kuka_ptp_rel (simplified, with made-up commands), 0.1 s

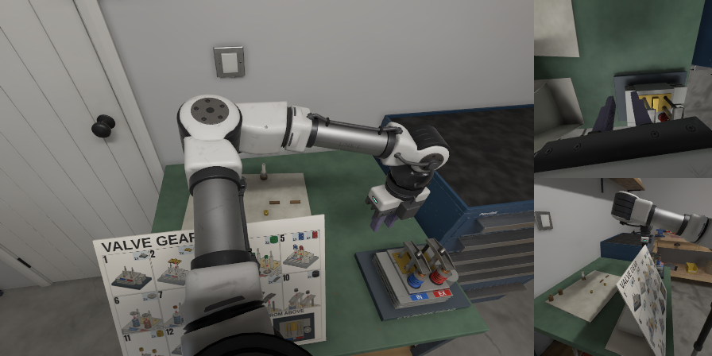R joints -11 105 94 112 -102 -81 -109, 566 -328 159, 1 0 -100, 16 -99 0, 28. Torso joints 684. Base. Camera 251 -11 659, 71 -10 -70, -13 -99 0

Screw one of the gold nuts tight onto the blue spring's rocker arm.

PTP_REL {A1 -2.84, A2 -0.46, A3 0.44, A4 0.43, A5 0.72, A6 0.25, A7 0.85}
